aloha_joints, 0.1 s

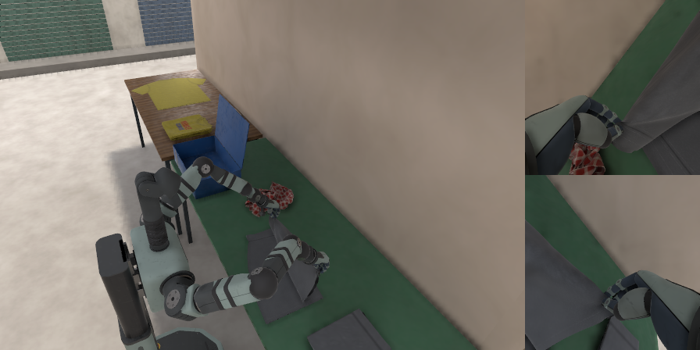R joints 128 32 50 91 49 3 -32, 619 -212 199, 6 -1 -100, 100 0 6, 0, tips 15 40 102, 19 50 106, 3 46 104, -10 42 102. L joints 129 14 17 89 17 1 -15, 639 208 120, 5 0 -100, -100 0 -5, 0, tips 14 -37 102, 17 -49 105, 3 -48 104, -10 -43 102. Torso joints 692. Base. Camera 0 -903 1330, 37 72 -59, 90 -44 2
[2.245, 0.246, 0.303, 1.550, 0.297, 0.009, -0.254, 0.00, 0.014, -0.037, 0.102, 0.017, -0.049, 0.105, 0.003, -0.048, 0.104, -0.010, -0.043, 0.102, 2.241, 0.566, 0.864, 1.590, 0.853, 0.049, -0.557, 0.00, 0.015, 0.040, 0.102, 0.019, 0.050, 0.106, 0.003, 0.046, 0.104, -0.010, 0.042, 0.102, 0.692, 0.000, 0.000, 0.000]

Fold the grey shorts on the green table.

[2.221, 0.225, 0.307, 1.449, 0.302, -0.082, -0.263, 0.00, 0.017, -0.058, 0.091, 0.017, -0.032, 0.098, 0.004, -0.042, 0.101, -0.010, -0.043, 0.102, 2.212, 0.477, 0.860, 1.388, 0.847, -0.074, -0.620, 0.00, 0.016, 0.061, 0.090, 0.016, 0.031, 0.098, 0.003, 0.041, 0.101, -0.010, 0.042, 0.102, 0.692, 0.000, 0.000, 0.000]
